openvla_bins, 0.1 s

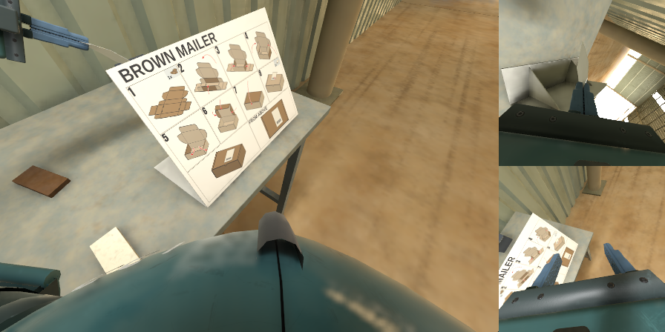R 193 -260 247, 9 -10 99, 99 10 -8, 80. L -319 -233 375, 65 -9 76, 23 -93 -31, 0. Base. Head 6 51. Camera 1256, 0 -63 -78

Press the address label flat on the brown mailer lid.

128 128 128 128 128 128 185 128 128 128 128 128 128 2 128 129 134 128 128
